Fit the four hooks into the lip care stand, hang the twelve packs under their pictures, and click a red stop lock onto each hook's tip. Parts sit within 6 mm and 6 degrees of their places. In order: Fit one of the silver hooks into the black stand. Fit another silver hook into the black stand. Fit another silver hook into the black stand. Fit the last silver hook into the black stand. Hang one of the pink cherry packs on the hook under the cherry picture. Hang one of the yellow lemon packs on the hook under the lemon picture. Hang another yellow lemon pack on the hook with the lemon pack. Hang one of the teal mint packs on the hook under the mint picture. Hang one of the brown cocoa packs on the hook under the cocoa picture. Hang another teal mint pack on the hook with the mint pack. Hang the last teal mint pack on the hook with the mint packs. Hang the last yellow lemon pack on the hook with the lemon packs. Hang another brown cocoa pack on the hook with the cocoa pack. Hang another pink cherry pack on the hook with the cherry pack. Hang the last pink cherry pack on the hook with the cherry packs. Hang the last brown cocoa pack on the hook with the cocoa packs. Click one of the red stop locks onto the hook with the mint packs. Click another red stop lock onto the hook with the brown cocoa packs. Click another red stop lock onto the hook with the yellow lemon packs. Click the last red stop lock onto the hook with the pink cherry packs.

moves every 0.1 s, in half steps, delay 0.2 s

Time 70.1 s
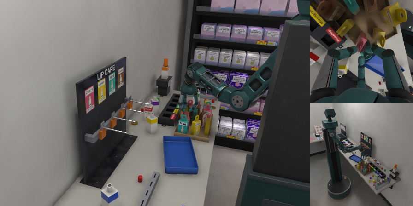C524 R550642548500600500518500402024t500480652i518510652m483510652e597598483

R499510502
R500504500
hold
hold
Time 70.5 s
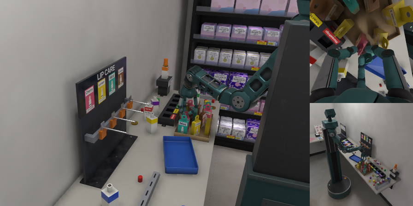C524 R550646548500600500518500402024t500480652i518510652m483510652e598598483

Rt500503500i498499500m502499500
Rt500505500i496498500m504498500
Rt500505500i496498500
Rt500505500i496497500m504498500
Rt500505500i496497500m504498500
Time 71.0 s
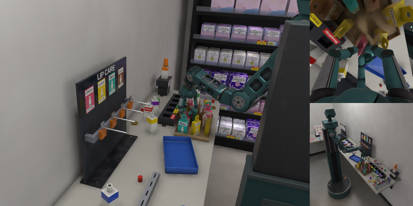C524 R550646547500600500518500402018t500483652i515509653m485509652e598598483

Rt500505500i495497500m504498500
Rt500505500i495497500m504497500
Rt500505500i495497500m505497500
Rt500502499i498499499m502499499
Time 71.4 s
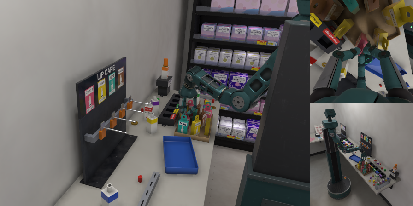C524 R550646547500600500518500402008t500489653i511506653m489507653e598598483

Rt500505497i494497496m505497496
Rt500508495i490494494m509495494
Rt500510495i490494494m509494494
Rt500510495i492495495
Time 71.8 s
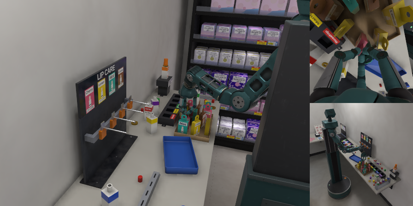C524 R550646547500600500518500402003t500490653i508505652m492505652e598598483

Rt500509495m507496496
Ri493495495
hold
Ri494495495m506495496
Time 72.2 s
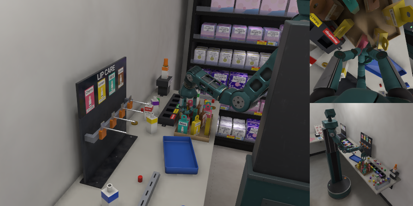C524 R550646547500600500518500402001t500490653i507504651m493504651e598598483

R500498500i494495496m506495496
R500492500i494495496m506495496
R500482500i494495496m505495496
R500470500i494494496m505495497
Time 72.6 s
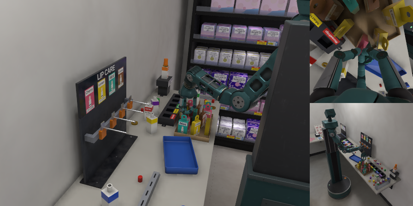C524 R550646547500600500518500402001t500490652i507504651m493504651e598598483

R500456500t500510495i494494496m505495497
R500440500i494494496m505494497
R500426500i495494496m505494496
R500416500i495494496m505494496
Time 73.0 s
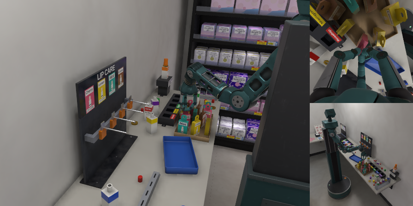C524 R550640548500600500518500402001t500490652i507504651m493504651e597598483

R499410497i495494496m505494496
R491418481498496499500i495493496m504494497
R483430461498492499500i495493496m504494497
R474440444500486500500i495493496m504494497
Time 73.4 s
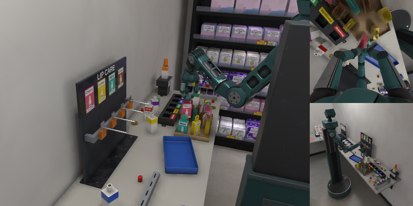C524 R549620547500600500518500402001t500490652i507504651m493504651e592594487

R468450429501482498500i495493497m504494497
R462462415499480497500i495493497m504494497
R458470407498478499500t500510494i495493496m504494497
R457478403498474499500i496493496m504494497
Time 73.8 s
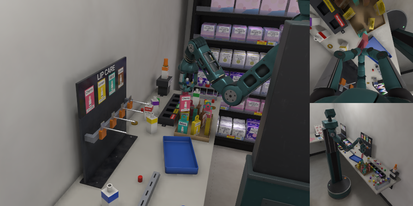C524 R543608534500600501529501404001t500490652i507504652m493504651e587593483

R456484400498472499500i496493496m504494497
R454490400498472499500i496493497m503493497
R454494398499470502500i496493497m503493497
R454500398499470502500i496493497m503493497
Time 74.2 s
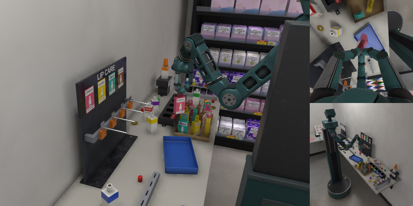C524 R535604516501600500544500410001t500490652i507504651m493504651e583593477

R454502398498470499500i496493496m503493497
R454504398498470499500i496493496m503493497
R454506400500468500500i496493496m503493497
R451510401500468500500i497493496m503493497
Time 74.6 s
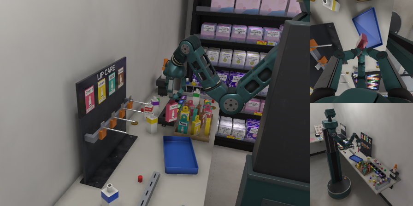C524 R524604491501600500565500424001t500490652i507504651m493504651e579594464

R451512401497470501500t500511495i497493497m502493498
R451514401497472501500i497493497m502493497
R449516400499472502500i497493497m503493497
R448518404499474502500t500511494i497493497m503493497
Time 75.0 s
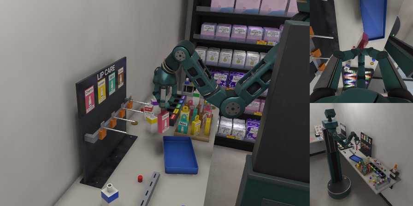C524 R513606470501600500581500441001t500490652i507504651m493504651e575592455

R449520409500476500500i497493497m502493497
R448522419498478499500i497493497m502493497
R449522430497480501500i497493497m502493497
R452522445499486504500i497493497m502493498
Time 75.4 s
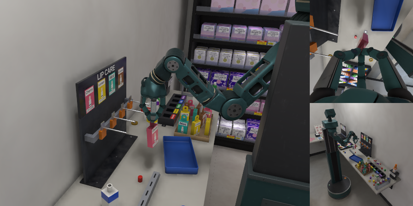C524 R502610450501600501590499457001t500490652i507504651m493504651e571589447

R456520461499490502500i497493497m502493498
R459512485499494502500i497493497m503493497
R461504503i497493497m503493497
R472500510i497493497m503493497
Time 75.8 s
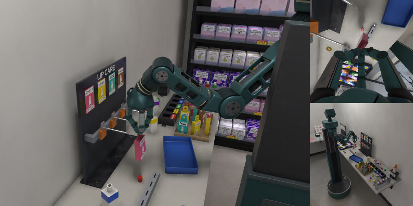C524 R493615439501600501594499466001t500491652i507504651m492504651e568585443

R481498507i497493497m503493497
R492498504i497493497m503493497
Ri497493497m503493497
Ri497493497m503493497
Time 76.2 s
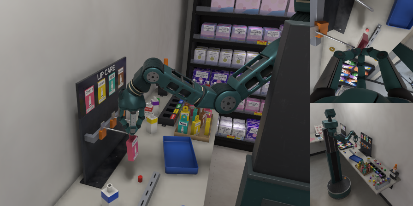C524 R486615440500600500594500467001t500490652i507504651m493504651e563581444

R500500500i497493497m503493497
Ri497493497m503493497
Ri497493497m503493497
Ri497493497m503493497
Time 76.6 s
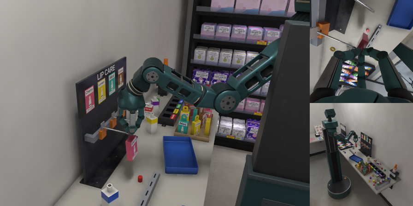C524 R486615440500600500594500467001t500490652i507504651m493504651e564581444

Ri497493497m503493497
Ri497493497m503493497
Ri497493497m503493497
Ri497493497m503493497
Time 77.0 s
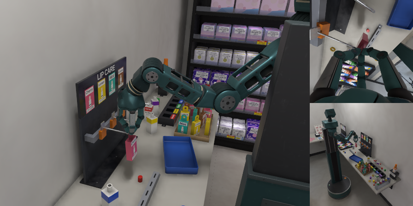C524 R486615440500600500594500467001t500490652i507504651m493504651e564581444

R501500498i497493497m503493497
Ri497493497m503493497
Ri497493497m503493497
Ri497493497m503493497
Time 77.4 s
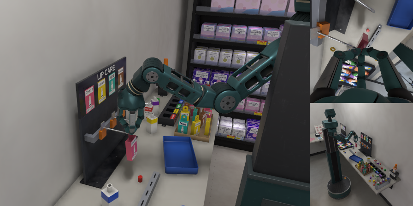C524 R486615440500600500594500467001t500490652i507504651m493504651e564581444

Ri497493497m503493497
R497498501i497493497m503493497
R488498505i497493497m503493497
R484500505501498498500i497493497m503493497
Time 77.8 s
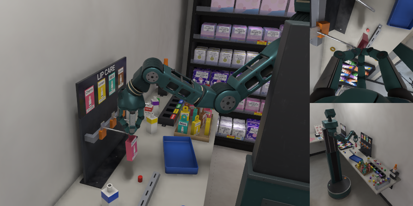C524 R486615440500600500594500467001t500490652i507504651m493504651e563581444

R488502505i497493497m503493497
R488500505i497493497m503493497
R488502505i497493497m503493497
R481500507i497493497m503493497
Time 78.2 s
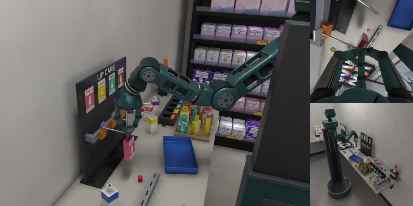C524 R483615441501600500595499468001t500491652i507504651m493504651e561578444

R470498509i497493497m503493497
R458498514499500502500i497493497m503493497
R454498513i497493497m503493497
R454500513i497493497m503493497
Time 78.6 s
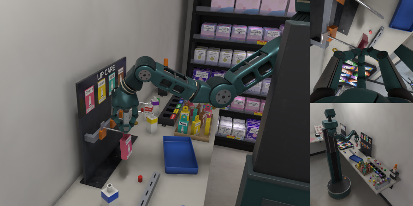C524 R479615443501600500595499468001t500491652i507504651m492504651e557573445

R454500513i497493497m503493497
R463500511i497493497m503493497
R475502507i497493497m503493497
R486504504i497493497m503493497
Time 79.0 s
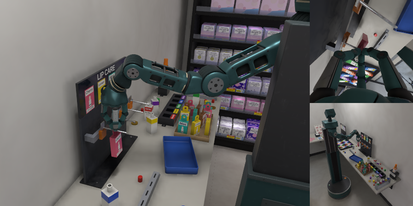C524 R469614445501600500595499468001t500491652i507504651m492504651e550563446

Ri497493497m503493497
Ri497493497m503493497
Ri497493497m503493497
Ri497493497m503493497
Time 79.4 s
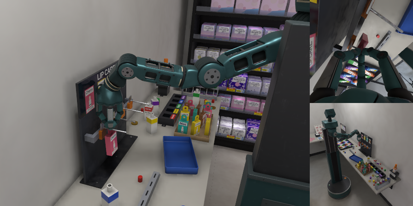C524 R467614446500600500595500468001t500491652i507504651m492504651e549560446

Rt500506496i498496498m502496498
Rt500501500i500499500m500499500
Rt500499500i501500500m499500500
Rt500499500i501501500m499501500
Rt500498500i502501500m498501500
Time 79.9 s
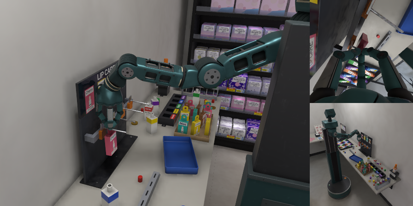C524 R467614446500600500595500468003t500490652i508505652m492505651e549560446

Rt500497500i503502500m497502500
hold
Rm498501500
Rt500497501
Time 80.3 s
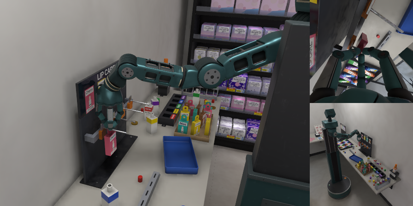C524 R467615446500600500595500468007t500488651i510506651m490506651e549561446

Rm501500500
Rt500497501
Rt500497501
hold
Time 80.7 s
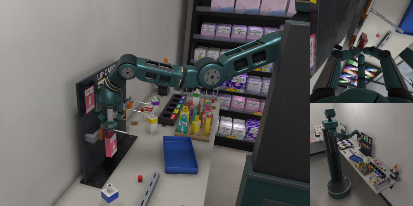C524 R467615446500600500595500468009t500488651i511507652m489507651e549561446

Rt500497502
hold
hold
R500496500t500496502
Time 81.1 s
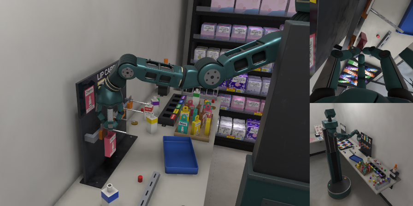C524 R467615446500600500595500468009t500487651i511507652m489506651e549561446

R500488500
R505478497
R516472495t500501499
R546474487m499501500
